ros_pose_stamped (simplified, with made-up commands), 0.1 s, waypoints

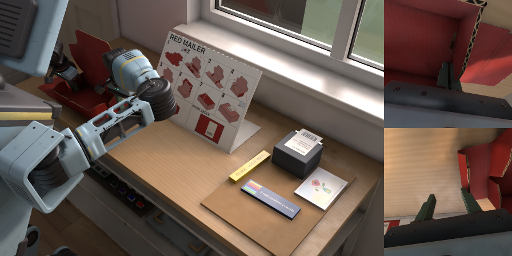R 541 -109 69, 5 -8 -100, 10 99 -7, 57. L 589 215 17, 28 -3 -96, 13 99 0, 2. Base. Camera -374 -970 1009, 65 41 -64, 54 -84 0
right_pose: {position: {x: 0.5407, y: -0.1087, z: 0.0691}, orientation: {x: 0.049, y: 0.998, z: -0.037, w: 0.027}}
right_gripper: {position: 0.0565}
left_pose: {position: {x: 0.5892, y: 0.2152, z: 0.0170}, orientation: {x: 0.062, y: 0.988, z: -0.008, w: 0.143}}
left_gripper: {position: 0.0025}
base: {forward: 0.0000, left: 0.0000, turn_left: 0.000}

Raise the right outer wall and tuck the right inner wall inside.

right_pose: {position: {x: 0.5445, y: -0.0900, z: 0.0880}, orientation: {x: 0.050, y: 0.998, z: -0.015, w: 0.027}}
right_gripper: {position: 0.0604}
left_pose: {position: {x: 0.5898, y: 0.2156, z: -0.0027}, orientation: {x: 0.065, y: 0.989, z: -0.008, w: 0.132}}
left_gripper: {position: 0.0034}
base: {forward: -0.0005, left: -0.0002, turn_left: 0.000}
